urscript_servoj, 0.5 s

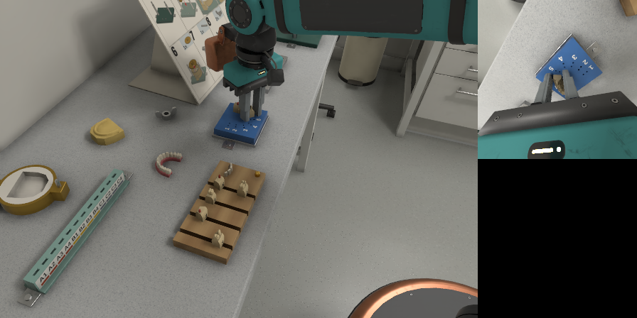R joints 21 0 106 0 73 12, 612 -213 35, 0 0 -100, 54 84 0, 21. Camera 430 401 522, 23 -68 -70, -94 -34 3
servoj([0.3692, 0.0083, 1.8521, -0.0013, 1.2811, 0.2051])
rq_move(205)

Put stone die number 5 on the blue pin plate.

servoj([0.3485, -0.0120, 1.8063, -0.0004, 1.3492, 0.2867])
